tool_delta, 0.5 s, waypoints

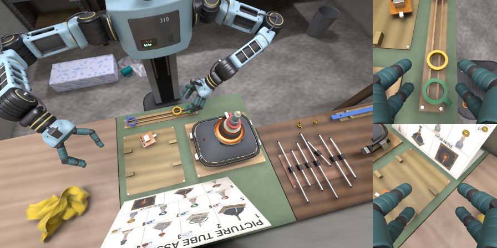R -316 519 152, 59 71 -38, -53 0 -85, 58, tips 19 -37 131, 19 37 131, -19 37 131, -19 -37 131. L -6 642 422, -67 71 -20, -28 0 96, 59, tips 19 38 131, 19 -38 131, -19 -38 131, -19 38 131. Base. Camera 723, -2 90 44, 100 2 0

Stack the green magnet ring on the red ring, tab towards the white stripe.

R500500500500501500501t500500499i500500500r500499500 L476500526501500499501t500500500m500500500r500500500 B500500500
